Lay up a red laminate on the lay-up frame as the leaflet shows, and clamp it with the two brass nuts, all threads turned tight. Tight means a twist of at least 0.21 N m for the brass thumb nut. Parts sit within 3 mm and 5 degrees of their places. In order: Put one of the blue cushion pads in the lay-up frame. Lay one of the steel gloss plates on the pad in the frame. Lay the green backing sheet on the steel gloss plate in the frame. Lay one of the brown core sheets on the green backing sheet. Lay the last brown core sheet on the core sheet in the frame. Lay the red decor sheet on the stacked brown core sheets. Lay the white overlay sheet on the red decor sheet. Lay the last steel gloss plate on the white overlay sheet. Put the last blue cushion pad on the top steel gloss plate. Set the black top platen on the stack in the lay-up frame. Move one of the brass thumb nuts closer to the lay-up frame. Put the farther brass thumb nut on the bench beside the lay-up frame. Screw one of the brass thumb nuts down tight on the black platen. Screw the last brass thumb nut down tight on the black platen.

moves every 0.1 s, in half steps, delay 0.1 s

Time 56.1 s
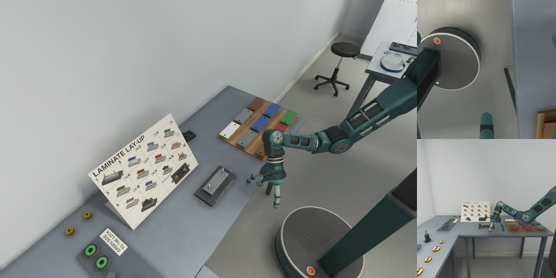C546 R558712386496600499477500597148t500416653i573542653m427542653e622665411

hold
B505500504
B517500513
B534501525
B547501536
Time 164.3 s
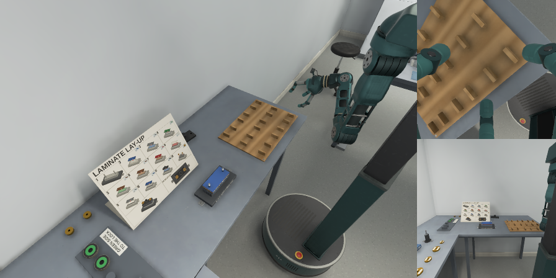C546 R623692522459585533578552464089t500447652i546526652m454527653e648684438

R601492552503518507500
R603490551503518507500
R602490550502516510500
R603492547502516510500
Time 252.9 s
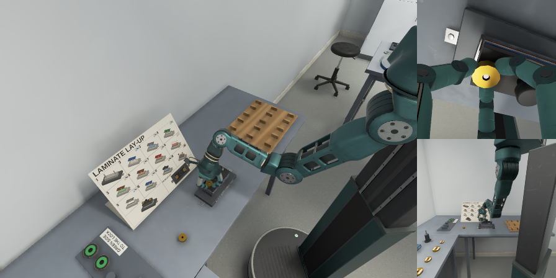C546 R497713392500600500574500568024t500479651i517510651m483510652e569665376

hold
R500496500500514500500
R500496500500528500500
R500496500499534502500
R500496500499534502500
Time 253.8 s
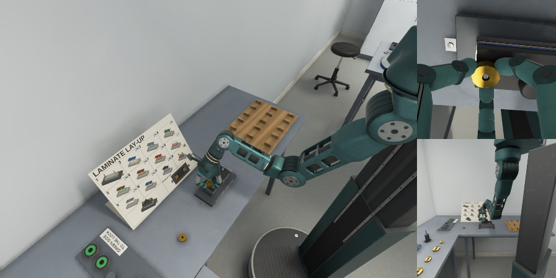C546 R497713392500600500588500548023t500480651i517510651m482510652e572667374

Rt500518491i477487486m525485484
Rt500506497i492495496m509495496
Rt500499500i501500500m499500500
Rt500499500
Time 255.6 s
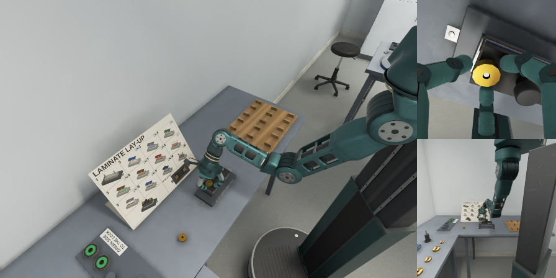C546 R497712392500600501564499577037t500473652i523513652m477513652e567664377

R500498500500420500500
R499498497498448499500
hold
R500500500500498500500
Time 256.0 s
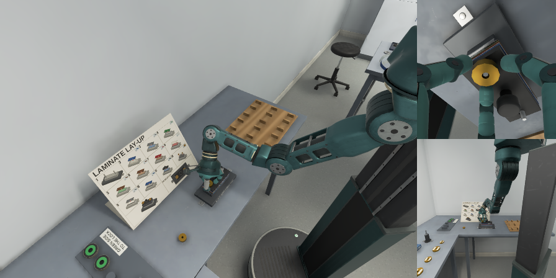C546 R497712392500600500517500598037t500473652i524514652m477513652e559658381

hold
Rt500503500i498499500m502499500
Rt500505500i496498500m504498500
Rt500505500
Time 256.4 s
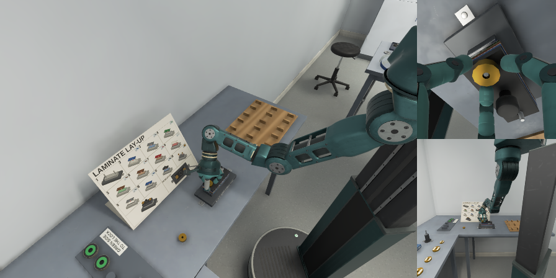C546 R497712392500600500516500599036t500474652i523513652m477513652e559658381

Rt500505500i496498500m504498500
Rt500499500i496498500m504498500
Ri496498500m504498500
Rt500507497i494497497m506497497
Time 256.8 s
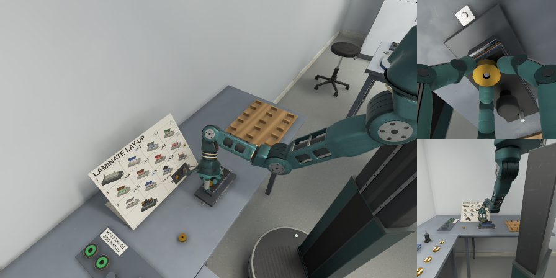C546 R497712392500600500517500599028t500476653i519511653m481511653e559658381

Rt500518493i482490490m518490490
R500500500500502500500t500526487i472484480m528484480
R500500500500510500500t500527486i469482478m531482478
R500500500500520500500
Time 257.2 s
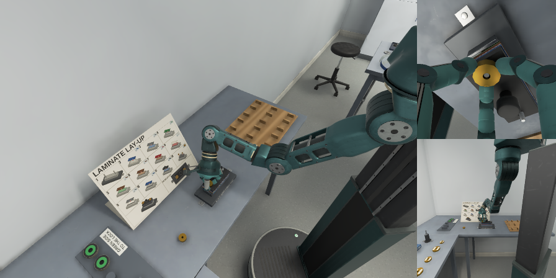C546 R497712392500600500518500598024t500479652i518510651m483510652e559658381

R502498501500534500500i470483479
R502498501500546500500t500525486
R502498501500556500500m530483479
R503498499500558500500
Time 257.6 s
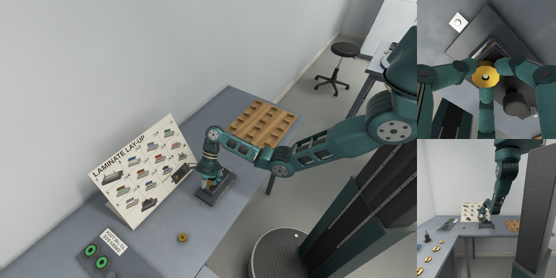C546 R497712392501600500542500591023t500480652i517510651m482510652e562660380

R501498498501558503500i471485480m531483477
R499498497501552503500t500527485i472485480m530484478
R497498498502534501500
Rt500528485i471484480m528484480
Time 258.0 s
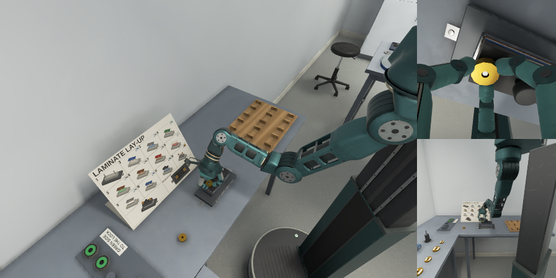C546 R497712392500600500571500570023t500479652i518510651m484509651e568664377

hold
hold
R497498505499516502500
R497500505500530500500
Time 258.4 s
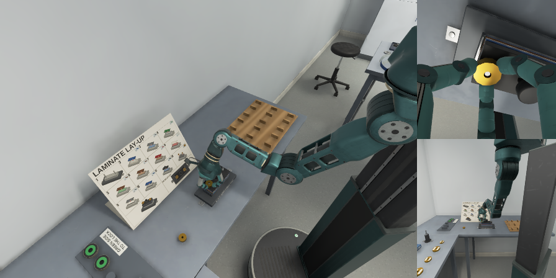C546 R497712392500600500573500568023t500480652i519511652m484509651e569665376

R498500503500536500500t500525486i469483479m528485480
R500500504500536500500i468483479m529485480
R499500506500526500500i467483479m529486481
Ri467483479m529486481
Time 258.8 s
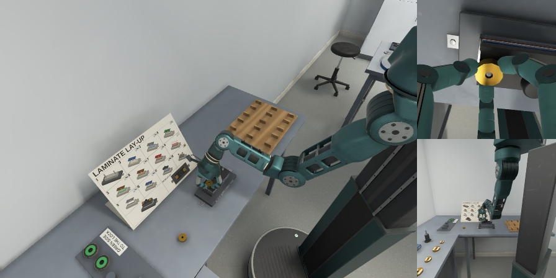C546 R497712392500600500586500550024t500481651i520511652m483510651e571666374

R502500504i467483478m530485480
R503500502t500523487i468484478m532485479
Rt500518491i475488485m525488486
Rt500506497i491496496m509496496
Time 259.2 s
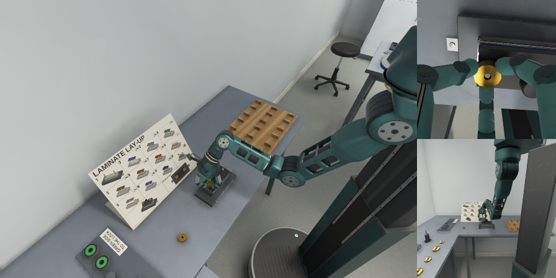C546 R496712392500600500588500548023t500481651i518510651m482510652e571666374

Rt500499500i501500500m500500501
Rt500499500m499500500
Rt500499500i501501500m499500500
Rt500499499i502501499m499501499
Rt500495500i505503500m495503500
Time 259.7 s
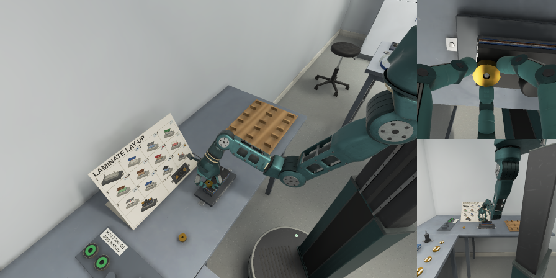C546 R497712392500600500588500548028t500478652i520511652m480512652e571667374

Rt500487500i511506500m490506500
R500496500t500486501
R499478497t500492500
R494460487501498503500t500498500
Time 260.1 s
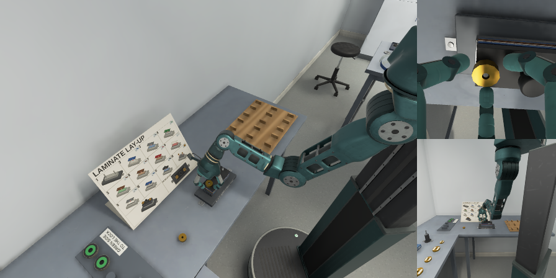C546 R497712392500600500588500547048t500467652i528516652m472516652e571667374

R480458460504496512500
R468468429505494522500
R460490408504492528500
R453508399503490530500
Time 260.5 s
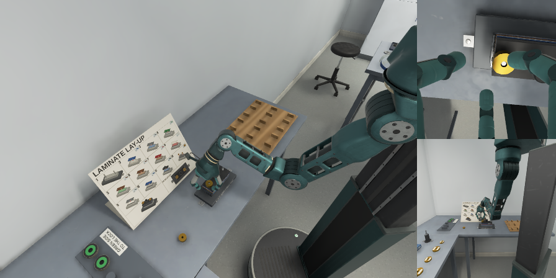C546 R493705385492600502587506550054t500465652i531518652m470517652e572668371

R452522398499490521500
R450528397497490510500
R446530400495490492500
R445532401497490477500
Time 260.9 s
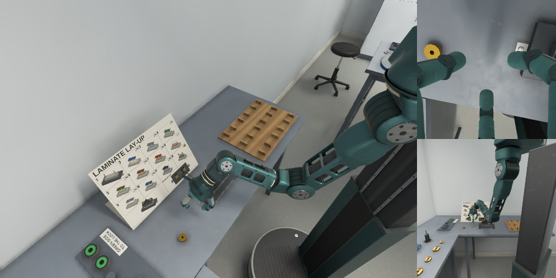C546 R483708364478598502581518556054t500465652i531518652m470517652e573669363

R448540408500490472500
R456548418500490472500
R472548446500494481500
R488540474501498491500
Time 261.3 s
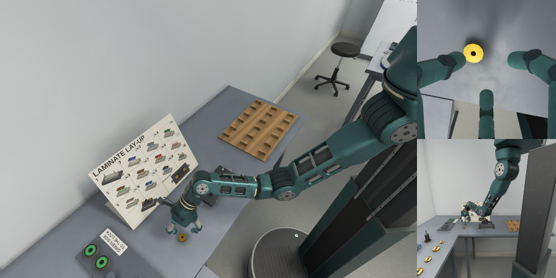C546 R473716344496600500579503561054t500465652i531518652m470517652e555659357

R500526493
hold
hold
hold
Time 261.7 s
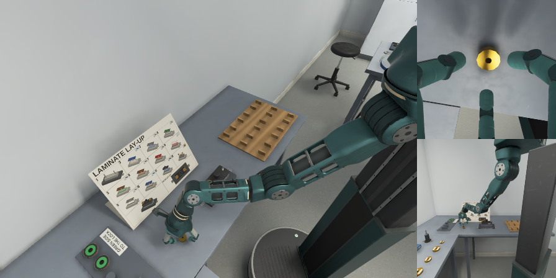C546 R471722341500600501579500562054t500465652i531518652m470517652e550655355

hold
R497502501
hold
R499502502
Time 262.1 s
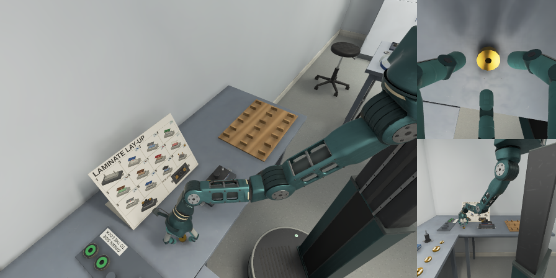C546 R471722341500600501579500562054t500465652i531518652m470517652e550655355

hold
hold
hold
R499514502t500504500i497498500m504498500
R498528503498498499500
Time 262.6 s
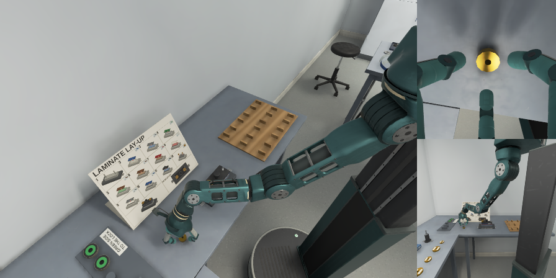C546 R471722341500600500579500562054t500465652i531518652m470517652e550654355

R498536503t500504500m504498500
R499532502t500504500i497498500m504498500
R499520502t500504500i497498500m504498500
Rt500504500m504498500
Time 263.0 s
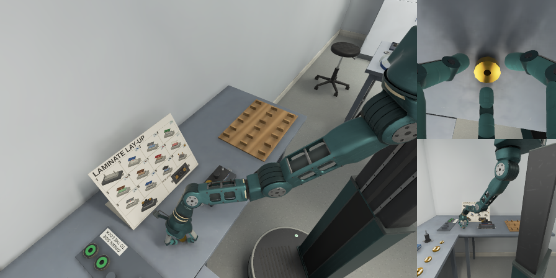C546 R471729341500600500578500563045t500470652i528516652m474515652e547652355

R500498500t500504500i497498500m504498500
R501500498500502500500t500504500i497498500m504498500
Rt500504500m504498500
R500500500500500500500t500504500i497498500m504498500
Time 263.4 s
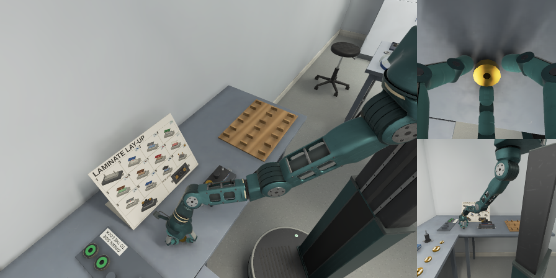C546 R471730341500600500578500562035t500475652i524514652m478512652e547652355

Rt500504500i497498500m504498500
Rt500504500m504498500
Rt500499500i497498501m499500500
Rt500502499i498499499m504498498
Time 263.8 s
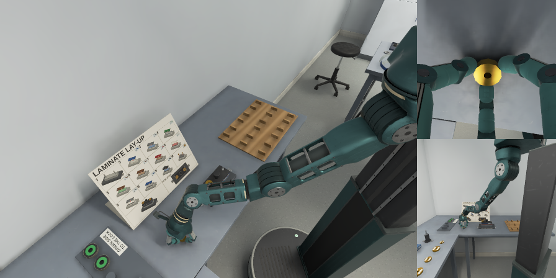C546 R471730341500600500578500562028t500478653i521512652m481511653e547652355

Rt500507497i492495496m510494495
Rt500510496i490494495m513492494
hold
hold
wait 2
